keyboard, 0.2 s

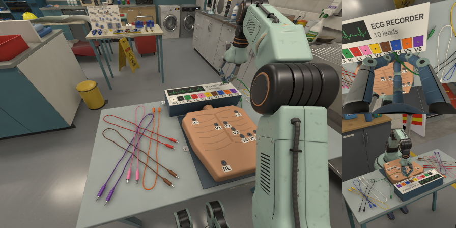R 274 321 545, 1 100 -1, 89 -1 -45, 10, tips 0 -18 147, 12 1 146, -10 0 145. Base. Head -13 46. Camera 484, 0 72 70, 100 0 0

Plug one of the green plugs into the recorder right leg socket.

> a26 r2 s3 k2 q6 l5 x10
